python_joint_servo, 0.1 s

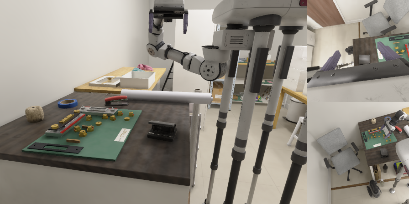R joints 34 99 -31 122 -54 89 15, 460 218 436, -1 67 -74, 100 3 2, 110. Torso joints 621. Base. Camera 436 917 404, 10 -94 -33, -99 -11 1
arm.servo_j([0.600, 1.732, -0.535, 2.135, -0.947, 1.554, 0.258])
arm.gripper.move(0.110)
torso.move(0.621)
base.move(0.000, 0.000, 0.000)

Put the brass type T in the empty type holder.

arm.servo_j([0.549, 1.758, -0.641, 2.014, -1.017, 1.573, 0.168])
arm.gripper.move(0.070)
